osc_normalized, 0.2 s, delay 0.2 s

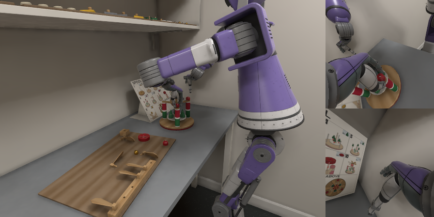R 489 -400 172, 27 -32 -91, 59 -69 42, 96, tips 15 -12 123, 21 106 124, 4 106 125, -13 107 122. L 376 -13 156, -1 -1 -100, 23 97 -1, 20, tips 16 -29 124, 24 -64 125, 6 -65 125, -10 -41 57. Base. Camera -135 899 501, 53 -78 -33, -84 -54 -4

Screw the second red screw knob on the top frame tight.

[0.000, 0.000, 0.000, 0.000, 0.000, 0.000, -1.00, 0.000, 0.000, 0.000, 0.000, 0.000, 0.000, 0.000, 0.000, 0.000, 0.000, 0.000, 0.000, 0.002, 0.002, 0.000, -0.016, -0.009, -0.626, 0.89, -0.002, -0.009, -0.001, -0.004, 0.008, 0.000, 0.000, 0.008, -0.005, 0.000, 0.000, 0.000, 0.000, 0.000, 0.000]
